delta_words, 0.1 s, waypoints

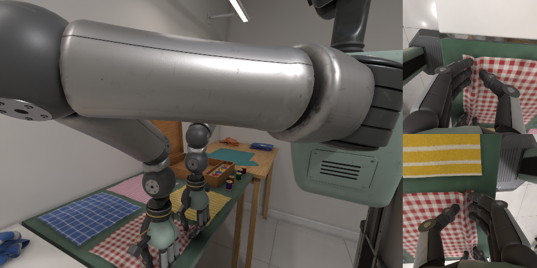R -2 418 589, 1 100 -1, 89 -2 -45, 17, tips 0 -29 145, 23 6 147, 0 6 147, -23 3 147. L -84 418 426, 1 100 -1, -89 1 46, 12, tips 0 27 145, 23 -2 147, 0 -3 147, -23 -3 147. Base. Camera 437, 1 16 99, 100 -5 0

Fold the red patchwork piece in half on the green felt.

R left 1 down 3 away 1 tipaway 0 close 4t500500501i500495499m500495499r500497500 L down 5 tipaway 0 close 12t500486496i500505497m500505497r500505497 B500501500
